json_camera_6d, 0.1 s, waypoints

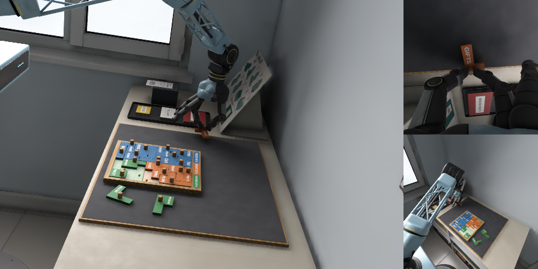R 13 -39 1744, -22 89 39, -97 -23 -2, 8, tips 0 -17 176, 30 114 166, 0 15 178, -30 112 166. Base. Camera 706, 15 -91 -39
{"arm": {"position": [0.013, -0.039, 1.744], "rotation": [-0.077, 0.388, -0.919, -0.972, -0.234, -0.018], "gripper": 0.008, "thumb": [0.000, -0.017, 0.176], "index": [0.030, 0.114, 0.166], "middle": [0.000, 0.015, 0.178], "ring": [-0.030, 0.112, 0.166]}, "base": [0.000, 0.000, 0.000]}

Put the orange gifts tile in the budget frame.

{"arm": {"position": [0.012, -0.056, 1.725], "rotation": [-0.072, 0.388, -0.919, -0.972, -0.234, -0.022], "gripper": 0.000, "thumb": [0.000, -0.011, 0.175], "index": [0.030, 0.111, 0.168], "middle": [0.000, 0.006, 0.176], "ring": [-0.030, 0.106, 0.170]}, "base": [0.001, 0.000, 0.000]}
